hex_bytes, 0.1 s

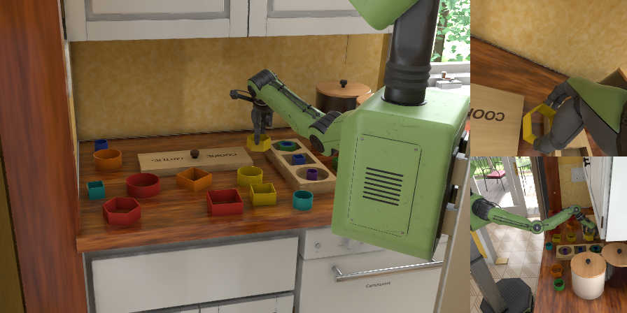R 89 621 1623, 0 100 0, 16 0 99, 60, tips 16 7 125, 24 81 125, 7 82 125, -10 43 56. Base. Camera 710, 1 39 92, 100 -2 0

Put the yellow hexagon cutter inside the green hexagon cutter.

7FF80480280080080088E8008008008008008008008008008008008008987FD76C
